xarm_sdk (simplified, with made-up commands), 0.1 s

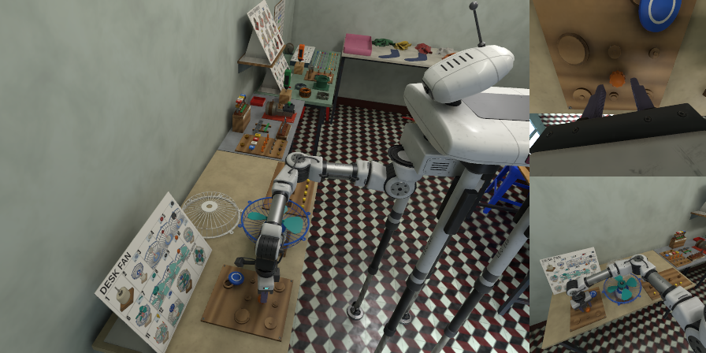R 699 297 46, 1 -1 -100, 6 -100 1, 45. Base. Camera 732 970 1044, -1 -79 -61, -100 -2 5
arm.set_servo_cartesian([698.9, 296.7, 46.0, 179.3, -0.4, 3.3])
arm.set_gripper_position(347)
base.move(0.0, 0.0, 0.0)

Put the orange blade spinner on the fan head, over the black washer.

arm.set_servo_cartesian([698.9, 296.7, 41.0, 179.2, -0.4, 3.3])
